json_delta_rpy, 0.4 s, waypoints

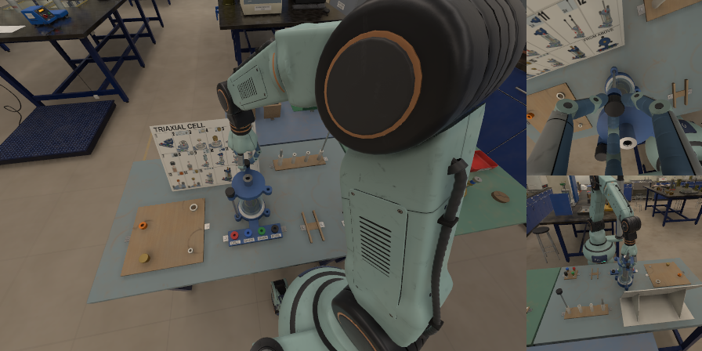R 443 196 230, 0 0 -100, -75 -67 0, 24, tips 0 -19 146, 16 10 146, -19 10 147. Base. Camera 41 199 718, 56 -9 -82, -16 -99 0

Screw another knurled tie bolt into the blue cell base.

{"arm": {"position": {"x": -0.2, "y": -1.0, "z": 0.1}, "rotation": {"roll": 0.0, "pitch": 0.0, "yaw": 15.5}, "grip": 0.21, "thumb": {"thumb_x": 0.0, "thumb_y": -3.4, "thumb_z": 0.3}, "index": {"index_x": 3.4, "index_y": 2.1, "index_z": 0.3}, "middle": {"middle_x": -3.4, "middle_y": 2.0, "middle_z": 0.2}}, "base": {"forward": -0.2, "left": 0.1, "turn_left": 0.0}}
